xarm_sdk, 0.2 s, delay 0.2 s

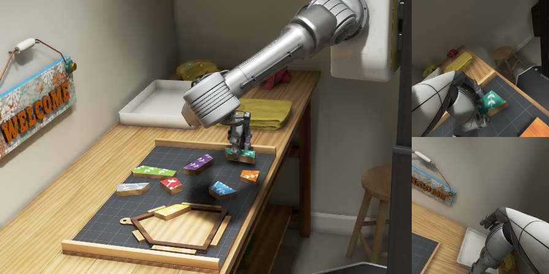R 588 61 500, 0 0 -100, 100 0 0, 104, tips 9 -10 133, 25 112 135, 7 113 135, -11 113 131. L 378 179 52, 0 0 -100, -7 100 0, 36, tips 14 -23 134, 25 -76 135, 7 -76 136, -11 -43 66. Camera -434 1804 890, 46 -80 -40, -88 -47 -6
right.set_servo_cartesian([587.5, 61.4, 499.9, -179.9, 0.1, 90.0])
right.set_gripper_position(850)
right.move_thumb(8.8, -9.9, 133.1)
right.move_index(24.9, 112.2, 134.9)
right.move_middle(6.5, 112.7, 135.3)
right.move_ring(-11.4, 113.1, 131.4)
left.set_servo_cartesian([378.3, 179.2, 52.1, 180.0, -0.1, -176.3])
left.set_gripper_position(298)
left.move_thumb(14.1, -23.3, 133.9)
left.move_index(25.4, -76.0, 135.4)
left.move_middle(6.9, -75.6, 135.5)
left.move_ring(-11.0, -43.2, 66.4)

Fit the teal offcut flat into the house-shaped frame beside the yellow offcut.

right.set_servo_cartesian([587.4, 61.1, 500.1, -180.0, 0.1, 90.0])
left.set_servo_cartesian([376.3, 233.5, 87.8, 180.0, 0.0, -193.9])
left.set_gripper_position(174)
left.move_thumb(14.9, -34.4, 132.1)
left.move_index(24.8, -71.5, 134.5)
left.move_middle(6.7, -69.2, 133.5)
left.move_ring(-11.0, -44.8, 61.5)
